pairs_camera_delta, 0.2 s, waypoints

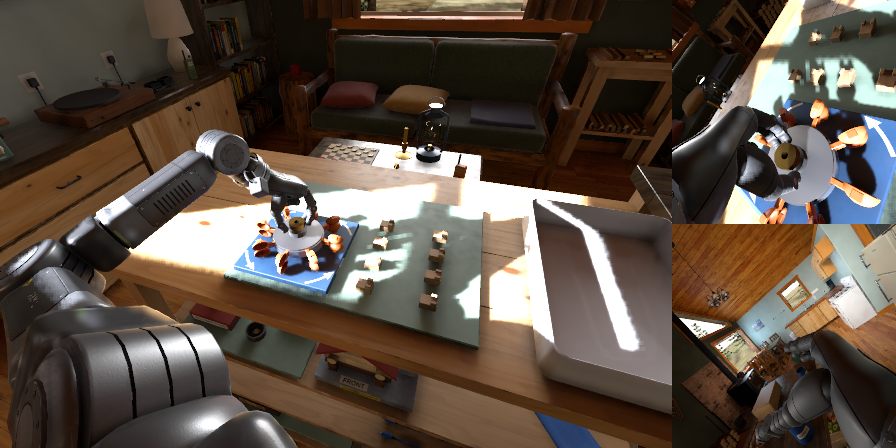R 490 11 -152, 73 -39 56, 67 24 -70, 96, tips 15 -12 123, 21 106 124, 4 106 125, -13 107 122, -28 104 102. L -89 -2 704, 4 77 63, -84 37 -40, 36, tips 15 -22 124, 24 -73 125, 6 -72 125, -10 -41 59, -22 -41 53. Base. Head 49 38. Camera 532, -4 -77 -64

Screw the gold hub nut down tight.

R: position x=-1 y=+0 z=+0 rotation rx=-0.2 ry=-0.1 rz=+0.1 | L: position x=+1 y=+0 z=+0 rotation rx=-1.5 ry=-27.1 rz=-22.9 grip=-1 thumb thumb_x=+0 thumb_y=+0 thumb_z=+0 index index_x=+0 index_y=+0 index_z=+0 middle middle_x=+0 middle_y=+0 middle_z=+0 ring ring_x=+0 ring_y=+0 ring_z=+3 little little_x=+0 little_y=+0 little_z=+2 | base forward=+0 left=+0 turn_left=+0.0 | head pan=-0.9 tilt=-0.2
